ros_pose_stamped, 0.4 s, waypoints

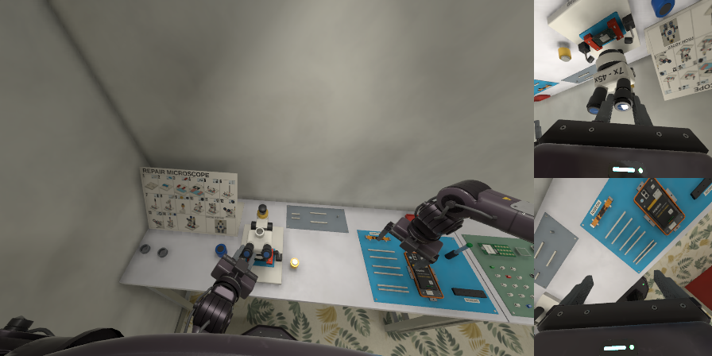R 417 -396 214, 1 -1 -100, -70 -71 0, 110. L 359 89 233, 84 -17 -51, 38 87 33, 32. Base. Head 5 48. Camera 133 5 837, 67 6 -74, 9 -100 0
right_pose: {position: {x: 0.4171, y: -0.3964, z: 0.2136}, orientation: {x: 0.926, y: -0.378, z: 0.006, w: 0.005}}
right_gripper: {position: 0.1098}
left_pose: {position: {x: 0.3589, y: 0.0887, z: 0.2326}, orientation: {x: 0.254, y: 0.831, z: 0.047, w: 0.492}}
left_gripper: {position: 0.0325}
base: {forward: 0.0000, left: 0.0000, turn_left: 0.000}
head: {pan: 0.088, tilt: 0.831}

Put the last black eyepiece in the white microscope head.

right_pose: {position: {x: 0.4173, y: -0.3962, z: 0.2135}, orientation: {x: 0.926, y: -0.378, z: 0.006, w: 0.005}}
left_pose: {position: {x: 0.3660, y: 0.0887, z: 0.2255}, orientation: {x: 0.254, y: 0.830, z: 0.048, w: 0.494}}
left_gripper: {position: 0.0001}
base: {forward: 0.0001, left: 0.0000, turn_left: 0.000}
